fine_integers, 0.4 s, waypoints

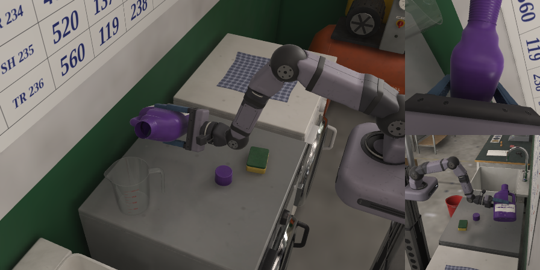R 733 37 164, 99 0 -11, 10 -51 85, 92. Camera 162 958 1053, 31 -69 -66, -91 -41 1
73293,3683,16408,16975,9673,15194,9169

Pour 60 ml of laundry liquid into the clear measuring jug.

74913,6331,17009,15232,10392,14074,8152
